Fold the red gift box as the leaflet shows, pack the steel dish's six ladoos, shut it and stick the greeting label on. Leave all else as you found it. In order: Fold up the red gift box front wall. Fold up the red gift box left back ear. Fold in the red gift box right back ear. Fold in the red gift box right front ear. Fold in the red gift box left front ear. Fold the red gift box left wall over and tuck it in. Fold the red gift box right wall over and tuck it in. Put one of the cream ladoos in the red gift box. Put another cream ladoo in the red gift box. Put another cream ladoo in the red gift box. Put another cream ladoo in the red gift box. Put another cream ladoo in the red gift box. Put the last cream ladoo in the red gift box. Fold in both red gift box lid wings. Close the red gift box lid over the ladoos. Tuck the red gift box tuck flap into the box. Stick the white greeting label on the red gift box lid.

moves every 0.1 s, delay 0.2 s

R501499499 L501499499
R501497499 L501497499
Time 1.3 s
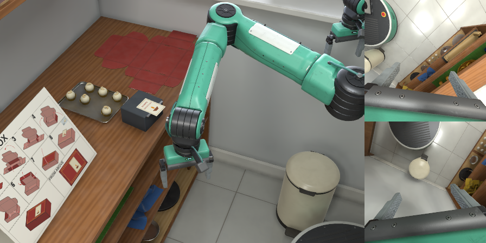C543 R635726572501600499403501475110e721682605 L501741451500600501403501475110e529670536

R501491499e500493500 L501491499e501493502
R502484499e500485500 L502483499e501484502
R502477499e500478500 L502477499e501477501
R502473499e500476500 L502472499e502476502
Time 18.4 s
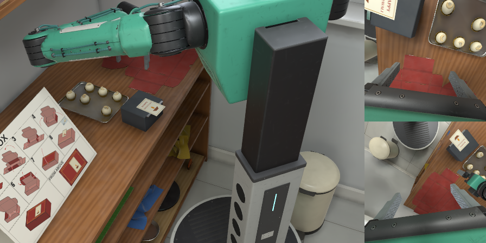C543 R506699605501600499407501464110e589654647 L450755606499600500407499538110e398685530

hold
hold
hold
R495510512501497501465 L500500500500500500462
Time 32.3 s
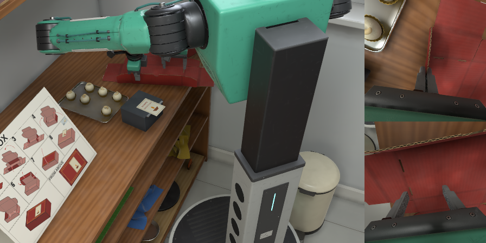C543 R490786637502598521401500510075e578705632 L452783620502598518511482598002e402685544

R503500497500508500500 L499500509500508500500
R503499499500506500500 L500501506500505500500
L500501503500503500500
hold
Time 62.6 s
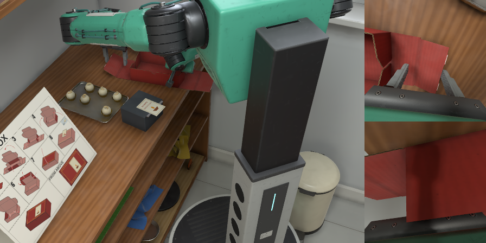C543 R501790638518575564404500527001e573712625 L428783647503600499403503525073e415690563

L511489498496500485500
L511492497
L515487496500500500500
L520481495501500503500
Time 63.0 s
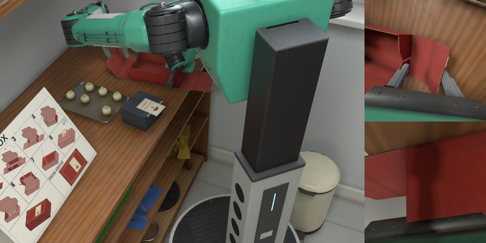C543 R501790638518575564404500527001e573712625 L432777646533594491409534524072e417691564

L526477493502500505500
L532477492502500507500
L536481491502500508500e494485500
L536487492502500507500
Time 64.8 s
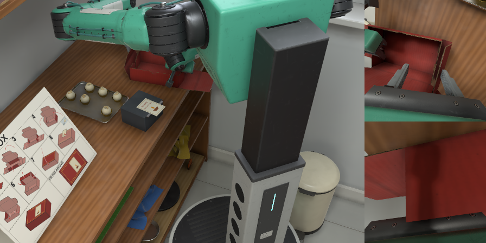C543 R501790638518575564404500527001e573712625 L453764641520598495405520525072e410683560

L449496514502500509479
L448502514501500506500e502495504
L449509513501500503500e506502509
L454518512e511510512
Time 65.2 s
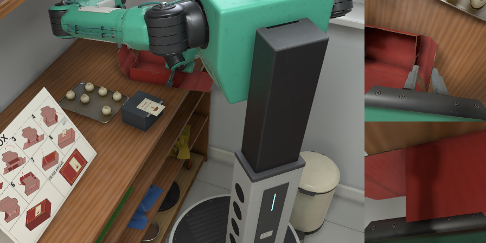C543 R501790638518575564404500527001e573712625 L436762646509600498404509525030e409680560

L463525509500500499500e515514514
L485531504499500496500e518520514
L506530499498500493500
L526520494498500491500
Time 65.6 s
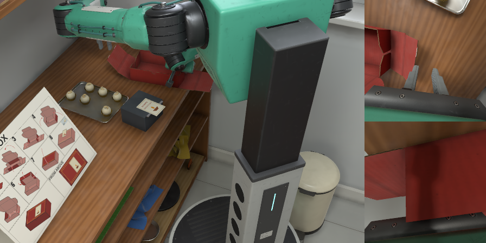C543 R501790638518575564404500527001e573712625 L415771651508600498404509525030e415685565

L535505491498500490500
L537491489497500489500
L537483490496500487500
L539485490496500487500
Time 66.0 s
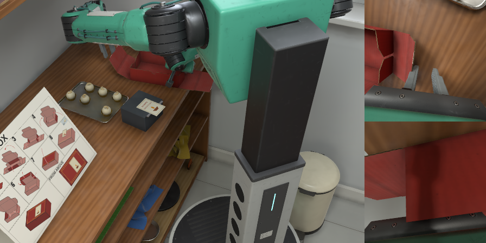C543 R501790638518575564404500527001e573712625 L423777649520598495405521525030e416689565

L538491490497500489500e499503497
L533496492498500491500
L529500493498500494500
L525508494499500496500
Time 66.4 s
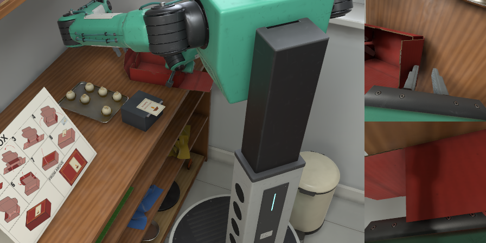C543 R501790638518575564404500527001e573712625 L439772645536593491410538523030e414690562

L520514495500500499500
L513517496501500504500
L507517498502501508500
L503512499501501506500
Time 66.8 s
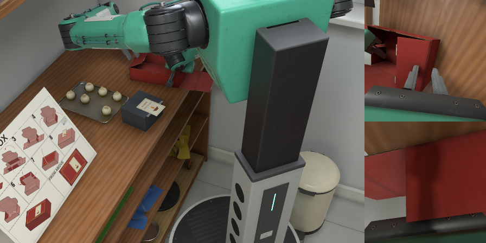C543 R501790638518575564404500527001e573712625 L449775642541590490412543523030e415693561

L502507499500500503500
hold
L499501500
hold
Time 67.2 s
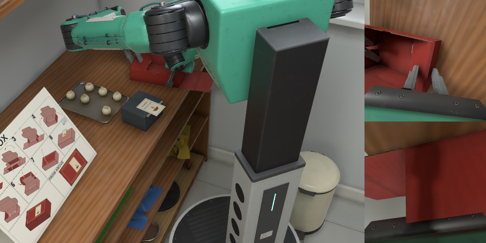C543 R501790638518575564404500527001e573712625 L451779642535593491410536524030e416694561

L499501500503500502500
L499503501507499505500
L499506502512499509500e490496490
L500508504517499511500e488495487
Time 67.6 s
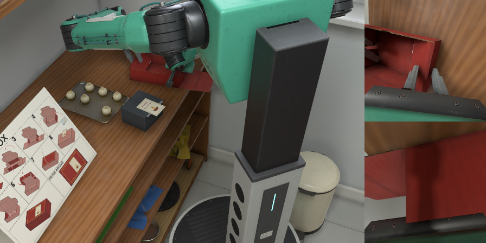C543 R501790638518575564404500527001e573712625 L450779642534594494409534525030e414693559

L500508507521498509500
L501506509523497504500
L501505510525497501500
L501504510526497500500
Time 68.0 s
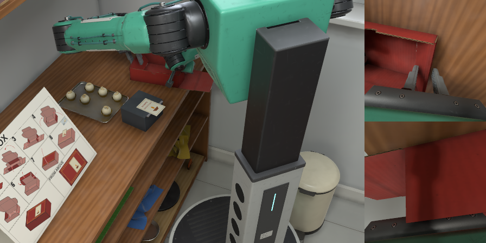C543 R501790638518575564404500527001e573712625 L450782644522596515406517528030e410692554

L501503510525496500500
L501502510524497500500
L502501508521498500500
L501501506517498500500
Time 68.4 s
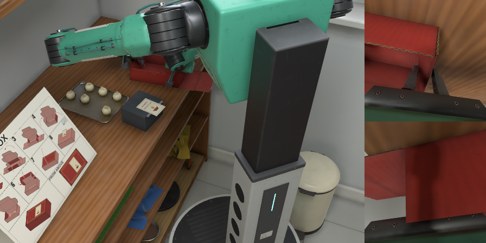C543 R501790638518575564404500527001e573712625 L450784648520585549404506527030e407697543

L501501504511498500500
hold
L500500501
hold
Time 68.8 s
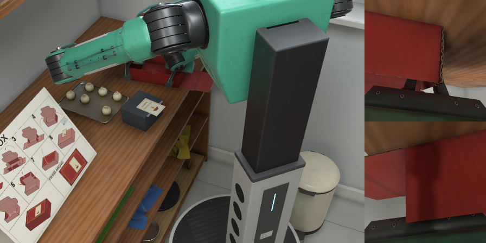C543 R501790638518575564404500527001e573712625 L451784650518570569403500525030e408706534

hold
hold
L501499500500500500476
hold
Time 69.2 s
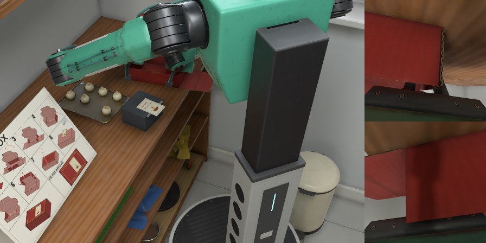C543 R501790638518575564404500527001e573712625 L451784650518569570403500525030e408707534

hold
L502500500
L502501500
L502505501
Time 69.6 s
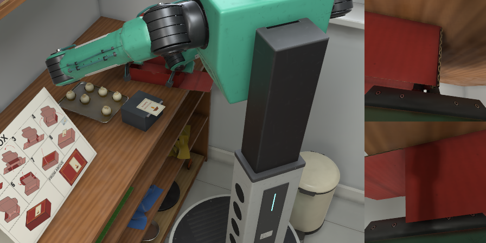C543 R501790638518575564404500527001e573712625 L450784650518569570403500525006e408706534

L501509502
L501513502
L501517501
L501518501
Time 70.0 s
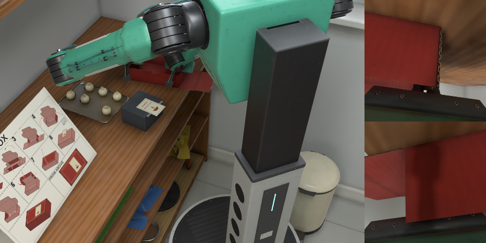C543 R501790638518575564404500528001e573712625 L450785651518569570403500525006e409707535

L501520501
hold
hold
L501518501
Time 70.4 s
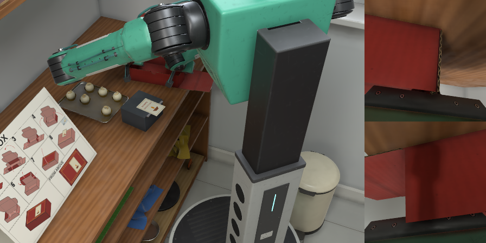C543 R501790638518575564404500528001e573712625 L450785651518570569403500525006e409707535

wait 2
L501520502
L501522502
hold
L501522502
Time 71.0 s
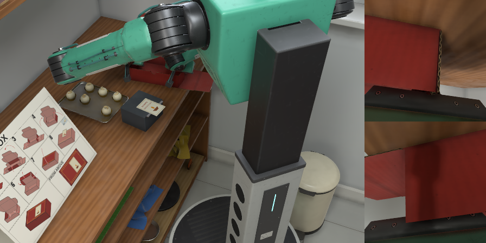C543 R501790638518575564404500528001e573712625 L450786651518571569403500525006e409706536

hold
hold
L501518502
L502515502
hold
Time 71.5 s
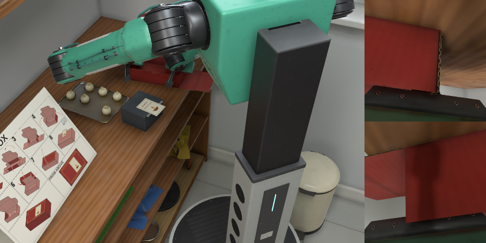C543 R501790638518575564404500528001e573712625 L450786650518571568403500525006e409706536

hold
L502509502
L502504502
L502500502
L502497503
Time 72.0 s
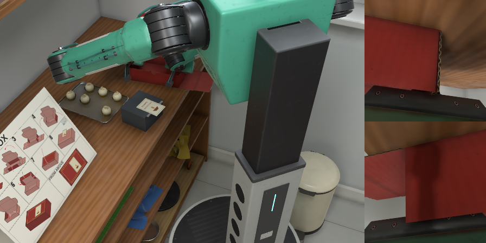C543 R501790638518575564404500528001e573712625 L450786650518572568403500525006e409706536

hold
hold
hold
R503508501 L501498502
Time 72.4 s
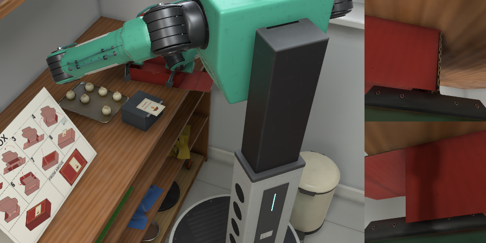C543 R501790638519575564404500528001e573712625 L450786650518572567403500526006e409706536

hold
L501498502
L501498502503500499510
L501498502
L500500501503499500500
L500500500
